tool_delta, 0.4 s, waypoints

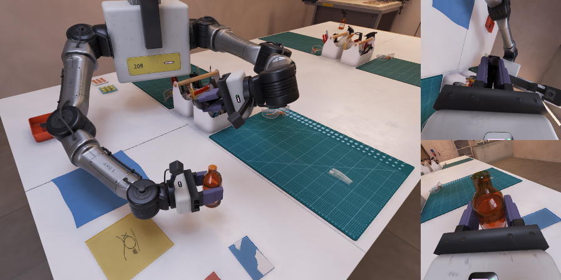R 18 468 446, 96 0 27, 27 0 -96, 49. L -3 286 549, -88 38 28, -35 -92 15, 15. Base. Camera 593, 1 59 81, 100 -2 0

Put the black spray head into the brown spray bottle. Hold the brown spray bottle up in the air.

R504498501500500500490 L529519482489524550485 B500501500
